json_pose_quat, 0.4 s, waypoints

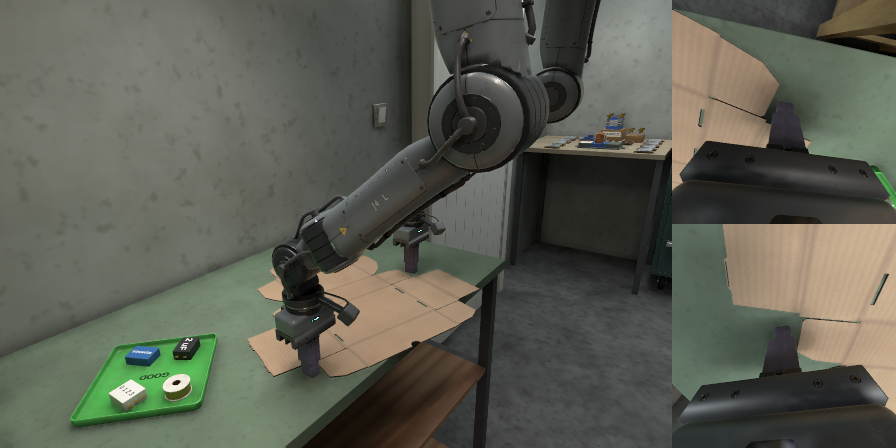R 342 -201 12, 0 0 -100, 0 100 0, 0. L 261 244 12, 0 0 -100, 0 100 0, 0. Base. Camera -206 640 483, 66 -68 -32, -73 -68 -6
{"right": {"position": [0.342, -0.201, 0.012], "rotation": [0.001, -0.001, -1.000, 0.001], "gripper": 0.000}, "left": {"position": [0.261, 0.244, 0.012], "rotation": [0.000, -0.001, -1.000, 0.001], "gripper": 0.000}, "base": [0.000, 0.000, 0.000]}

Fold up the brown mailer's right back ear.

{"right": {"position": [0.363, -0.191, 0.013]}, "left": {"position": [0.243, 0.230, 0.013], "rotation": [0.000, 0.000, -1.000, 0.001]}}
